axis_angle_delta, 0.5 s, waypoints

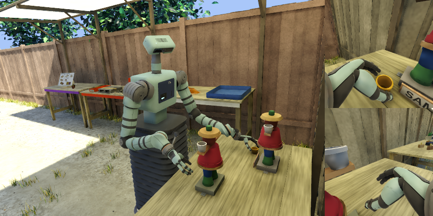R 416 -341 173, 67 38 -64, 50 -87 0, 57, tips 12 4 105, 18 74 106, 3 74 105. L 580 243 37, 68 -39 -62, -50 -87 0, 58, tips 13 -4 105, 18 -75 106, 4 -75 105. Base. Camera 846 -1110 728, -56 78 -28, 82 56 -8

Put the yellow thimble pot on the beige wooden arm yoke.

right position: 0.0 0.0 0.0; gripper: 5.7; thumb: 0.0 0.0 0.0; index: 0.0 0.0 0.0; middle: 0.0 0.0 0.0
left position: 0.4 -0.4 -1.2; rotation: 0.37 0.93 -0.08 0.2; thumb: 0.0 0.0 0.0; index: 0.0 0.0 0.0; middle: 0.0 -0.1 0.1
base: 0.0 0.0 0.0
